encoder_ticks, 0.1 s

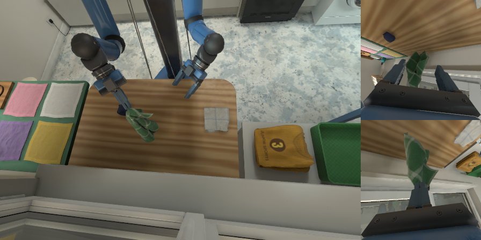R joints -18 22 119 11 -100 -11, 586 -9 496, 55 38 -74, -56 83 0, 2. L joints 19 -8 129 47 -94 -52, 460 178 391, 52 -58 -62, 74 67 -1, 77. Torso joints 718. Base. Camera 812 276 1028, -31 -14 -94, -8 99 -12
1846,2303,3396,2175,912,1927,2,2268,1960,3518,2577,982,1460,77,718,0,0,2048

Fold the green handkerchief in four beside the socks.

1828,2310,3393,2162,915,1945,1,2228,1920,3541,2510,1063,1528,74,718,0,0,2048
